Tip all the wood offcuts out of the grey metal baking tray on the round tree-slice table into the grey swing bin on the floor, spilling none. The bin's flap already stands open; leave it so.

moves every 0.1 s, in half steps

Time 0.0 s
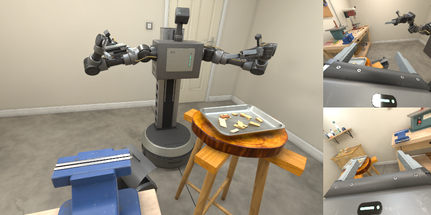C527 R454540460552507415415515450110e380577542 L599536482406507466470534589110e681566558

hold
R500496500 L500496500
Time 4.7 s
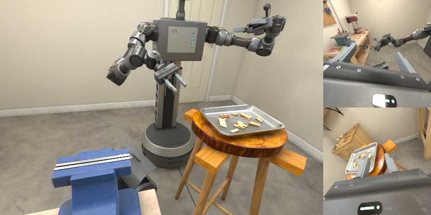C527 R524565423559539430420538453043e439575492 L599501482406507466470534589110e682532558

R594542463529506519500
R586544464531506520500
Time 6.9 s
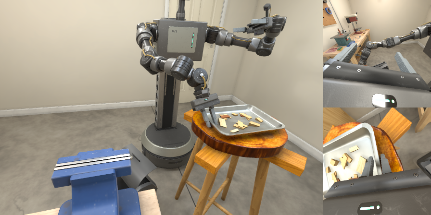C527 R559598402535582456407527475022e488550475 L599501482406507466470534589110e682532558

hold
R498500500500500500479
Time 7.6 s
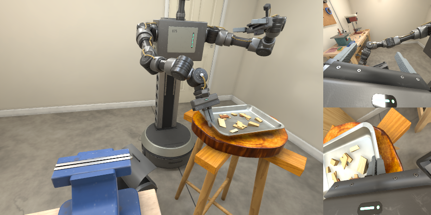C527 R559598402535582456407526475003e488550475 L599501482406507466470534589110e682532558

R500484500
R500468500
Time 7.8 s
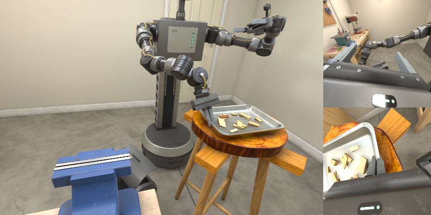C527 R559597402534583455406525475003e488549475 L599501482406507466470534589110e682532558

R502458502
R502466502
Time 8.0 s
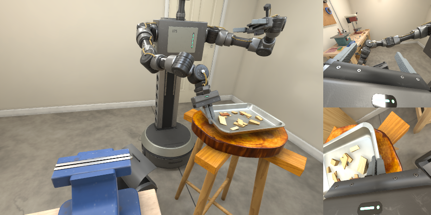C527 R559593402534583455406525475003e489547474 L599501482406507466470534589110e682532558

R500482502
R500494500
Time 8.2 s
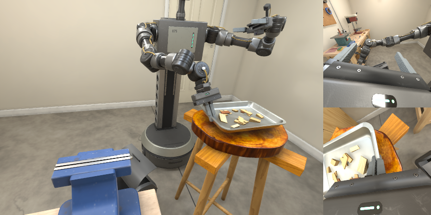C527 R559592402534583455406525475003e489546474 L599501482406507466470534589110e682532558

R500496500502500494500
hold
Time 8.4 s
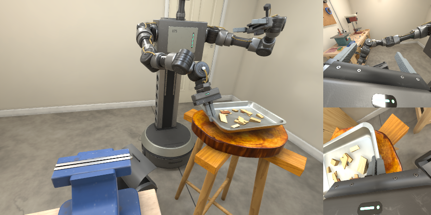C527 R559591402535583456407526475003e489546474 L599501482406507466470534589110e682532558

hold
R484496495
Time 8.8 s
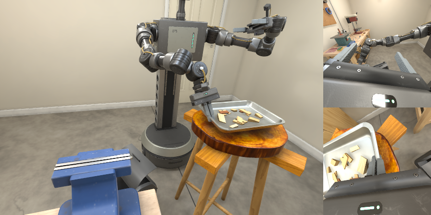C527 R556591401535583456407526476003e486547473 L599501482406507466470534589110e682532558

R415492472500504494500
R396492467
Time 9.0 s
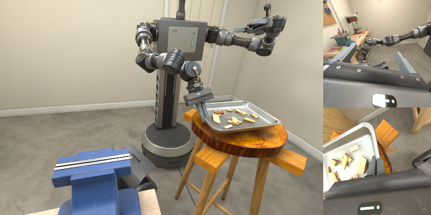C527 R550591398535582455407526476003e481547473 L599501482406507466470534589110e682531558

R387494468502504494500
R385494470502506494500
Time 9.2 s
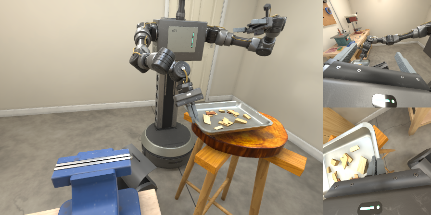C527 R536590394535582455407528477003e473547472 L599501482406507466470534589110e682531558

R385496474
R383498480500506496500
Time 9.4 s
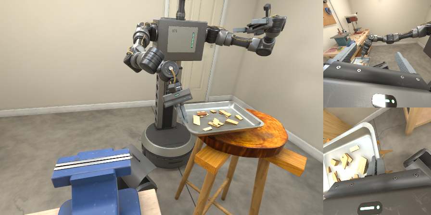C527 R527590392535582455407529479003e466547472 L599501482406507466470534589110e682531558

R381498482500506496500
R381500486502508496500
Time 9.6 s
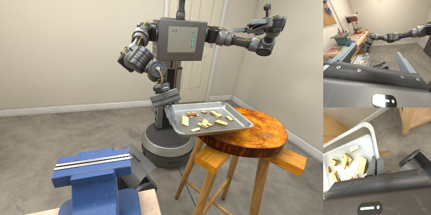C527 R512590390535582454406529481003e458547473 L599501482406507466470534589110e682531558

R380502490502508496500
R380506494500508498500
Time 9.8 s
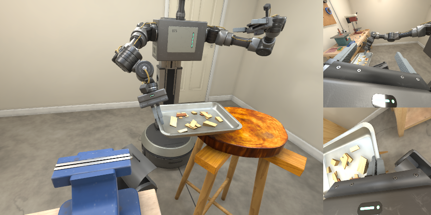C527 R500591388534582454406530483003e451547474 L599501482406507466470534589110e682531558

R380508496500508498500e433510521
R380510500500508498500
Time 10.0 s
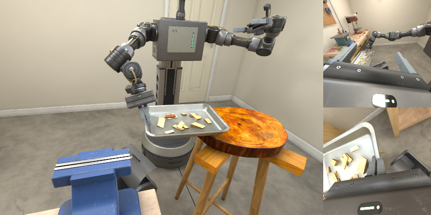C527 R488592388532582453405529486003e443547476 L599501482406507466470534589110e682532558

R382514502500508496500
R382516504500510498500
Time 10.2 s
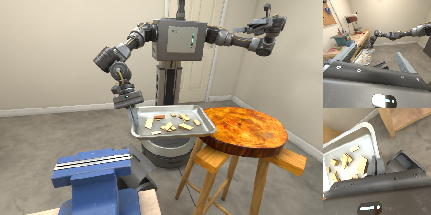C527 R475593388531582452405529488003e437548479 L599501482406507466470534589110e682532558

R384518506500510498500
R383524508498512498500
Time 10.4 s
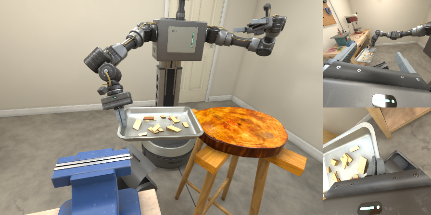C527 R463595388529582451405529491003e431548481 L599501482406507466470534589110e682532558

R383526510498512500500
R385532510498512502500
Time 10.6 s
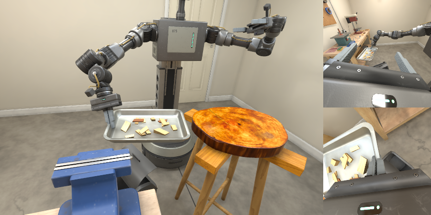C527 R451599389526582449404528495003e425549485 L599501482406507466470534589110e682532558

R385534508496514502500
R389542509494516504500
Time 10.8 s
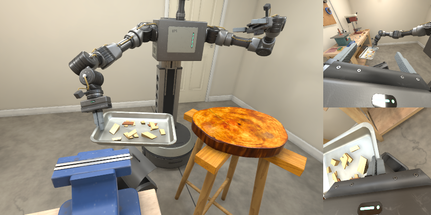C527 R442601390524582448404527498003e420550488 L599501482406507466470534589110e682532558

R390546507494516506500
R392554507494516510500
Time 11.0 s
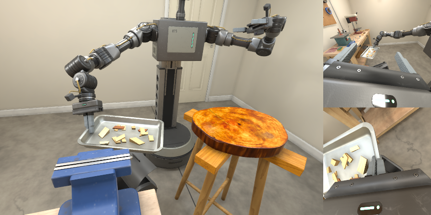C527 R428608391517581444403523504003e416551491 L599501482406507466470534589110e682532558

R396556505492516510500
R398562507491516512500
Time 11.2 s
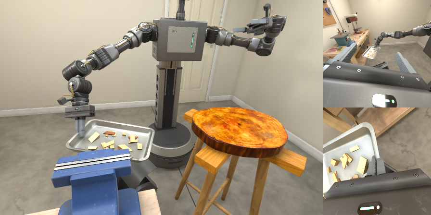C527 R417614391509580441402519510003e414553493 L599501482406507466470534589110e682532558

R399560511491514512500
R399560519493512512500
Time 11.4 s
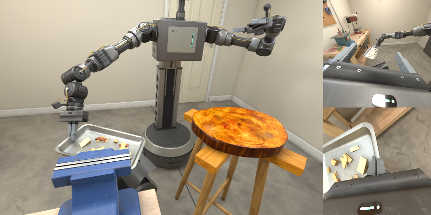C527 R406620392502579439402514514003e413555495 L599501482406507466470534589110e682532558

R401554525494510510500
R406550529494508510500
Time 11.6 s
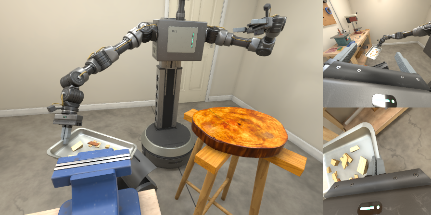C527 R396626394496578437402510518003e413556496 L599501482406507466470534589110e682532558

R420548530494504510500
R441548525491498514500
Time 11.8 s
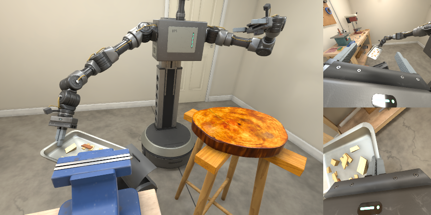C527 R387631397492576436402506519003e413558497 L599501482406507466470534589110e682532558

R459550520489494517500
R477550515489492519500
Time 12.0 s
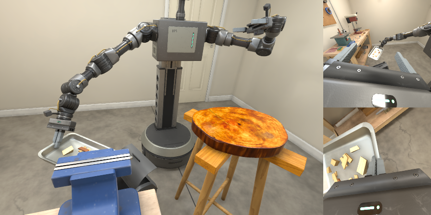C527 R382637399488573433402499517003e413561499 L599501482406507466470534589110e682532558

R485546511487492521500
R496538508487490521500
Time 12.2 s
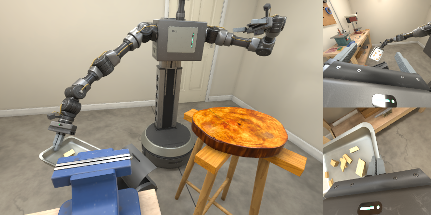C527 R380642400483569430401491515003e415565500 L599501482406507466470534589110e682532558

R502534508487490521500
R508526508485490519500
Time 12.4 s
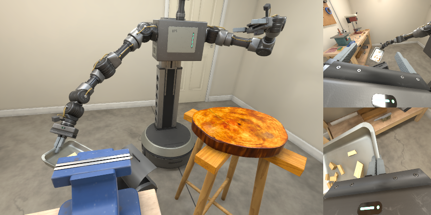C527 R380645401480564426402483512003e416569502 L599501482406507466470534589110e682532558

R513524511485488519500
R519516513483488523500
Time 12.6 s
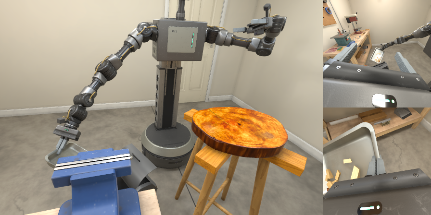C527 R381648401478559422403476509003e417573505 L599501482406507466470534589110e682532558

R529510513481486525500
R539502518479486525500
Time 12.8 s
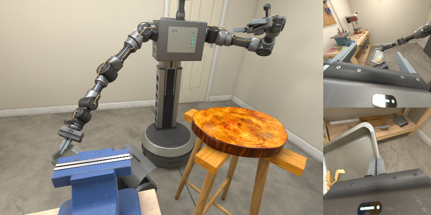C527 R383649402476553419405468508003e417577509 L599501482406507466470534589110e682532558

R547494518477486527500e502542548
R557484521477484527500e502542548
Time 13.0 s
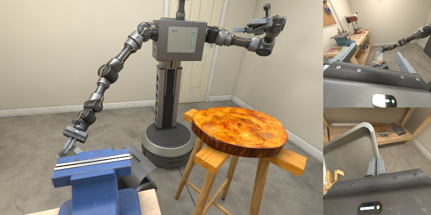C527 R387650404475545414409459506003e417581514 L599501482406507466470534589110e682532558

R563476523477484527500e500534544
R565466525475484525500e496524540
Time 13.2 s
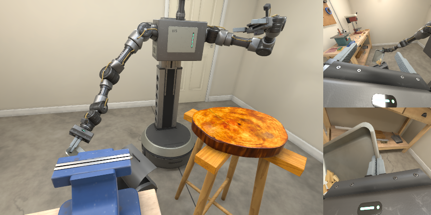C527 R393648406475535410413450504003e417585519 L599501482406507466470534589110e682531558

R569464525475486523500e498524532
R565462525475486521500
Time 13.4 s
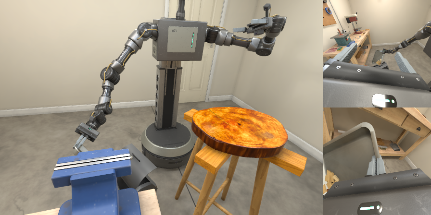C527 R399645409477525406419442504003e417587522 L599501482406507466470534589110e682531558

R563466525477486519500
R561468527477488519500
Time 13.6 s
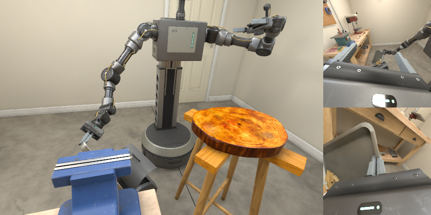C527 R407640412481513403424435506003e417589525 L599501482406507466470534589110e682532558

R557472529479488517500
R555476531479488515500
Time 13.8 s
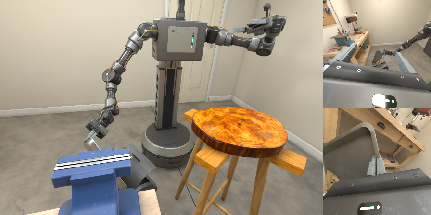C527 R412638414483507402428431508003e419590527 L599501482406507466470534589110e682532558

R552478533477488515500
R552486537477488517500
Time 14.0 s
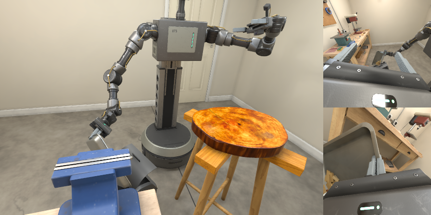C527 R419636418488497401433427510003e420592528 L599501482406507466470534589110e682532558

R548488536477490517500
R546490538477490515500
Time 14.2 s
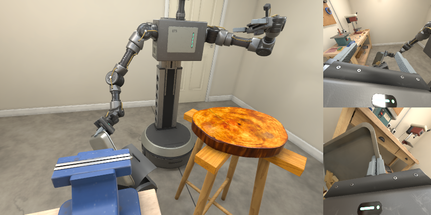C527 R424635422492489401437423513003e424595530 L599501482406507466470534589110e682532558

R546492540477490513500
R540496540477490513500
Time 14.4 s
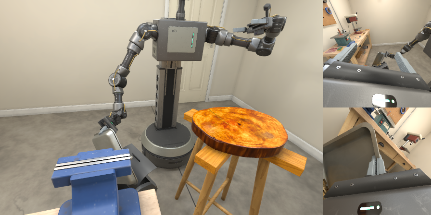C527 R428634426497481402441421517003e428598531 L599501482406507466470534589110e682532558

R536498536479490513500
R527498527484492509500
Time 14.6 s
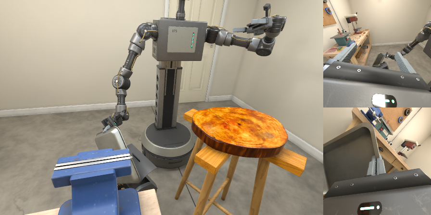C527 R432634430502475403444420520003e434601531 L599501482406507466470534589110e682532558

R519498521488496505500
R509498512
